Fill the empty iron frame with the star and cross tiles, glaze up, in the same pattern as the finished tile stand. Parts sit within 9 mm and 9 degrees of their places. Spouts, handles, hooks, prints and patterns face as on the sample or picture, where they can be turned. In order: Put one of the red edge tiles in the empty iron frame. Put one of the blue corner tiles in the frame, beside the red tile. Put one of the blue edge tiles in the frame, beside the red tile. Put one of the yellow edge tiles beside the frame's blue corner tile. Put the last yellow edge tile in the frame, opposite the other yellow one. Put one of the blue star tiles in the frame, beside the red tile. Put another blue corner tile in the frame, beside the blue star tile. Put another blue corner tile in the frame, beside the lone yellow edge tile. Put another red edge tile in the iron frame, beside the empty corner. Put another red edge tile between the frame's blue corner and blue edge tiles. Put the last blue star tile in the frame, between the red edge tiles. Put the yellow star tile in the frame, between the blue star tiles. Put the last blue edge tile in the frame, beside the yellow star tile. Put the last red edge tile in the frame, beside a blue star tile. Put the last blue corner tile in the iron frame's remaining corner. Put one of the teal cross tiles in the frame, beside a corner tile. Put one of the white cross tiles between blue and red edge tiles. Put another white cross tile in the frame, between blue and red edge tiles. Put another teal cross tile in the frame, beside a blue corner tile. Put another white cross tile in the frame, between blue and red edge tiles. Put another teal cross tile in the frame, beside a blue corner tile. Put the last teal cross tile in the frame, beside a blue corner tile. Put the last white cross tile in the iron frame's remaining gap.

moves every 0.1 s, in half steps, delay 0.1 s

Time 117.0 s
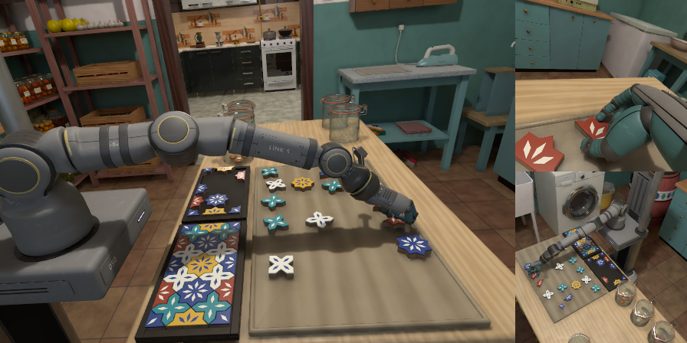C526 R571602391536586535572498430016t513519604i513560606m505536562e457546389

Rt500504500i500494500
Rt500499500i500498500
Rt500504499i500496498m500500499
Rt501508498i501492497m500500498
Rt501511497i501490497m500500497
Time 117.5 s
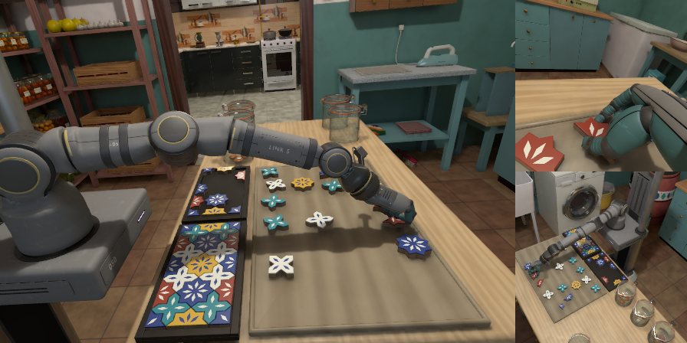C526 R571602391536586535572498430012t513522604i513555605m505536562e457546389

Rm500500497
R500490498m500500497
R500480498m500500497
R500466500
R496458501m500500497
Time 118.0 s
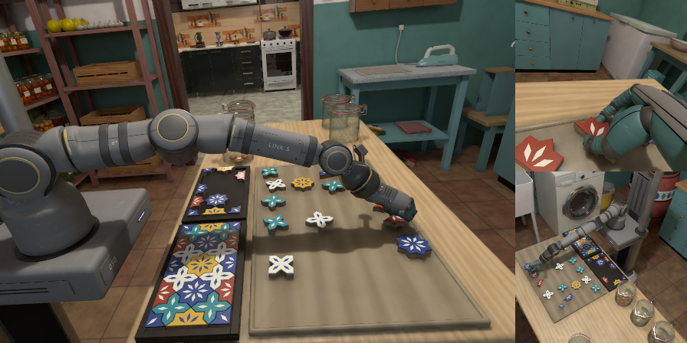C526 R571600390536586535572498430010t513523604i513555605m505537557e457544389

R472458514500492500500
R442468528500484500500
R414480548500478500500m500501498
R398490558500474502500
R390496561500472502500
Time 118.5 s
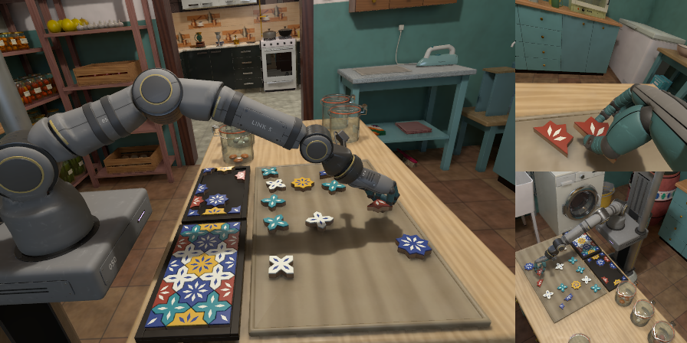C526 R560593397533586539578498438010t513523604i513555605m506537554e451526396

R388496562498470502500
R388496562498470502500
R390496561500470502500
R390498561500470502500
R392498559500470502500
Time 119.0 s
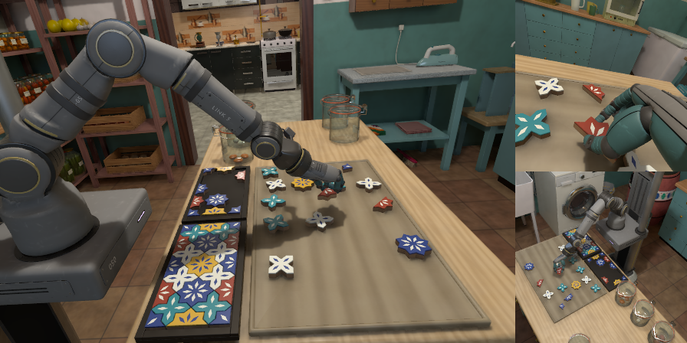C526 R534592412523587545591498458010t513523604i513555605m506538553e441504389

R392500561500470502500
R394500559500470502500
R392502559500470502500
R392502559500470502500
R392502561502470502500
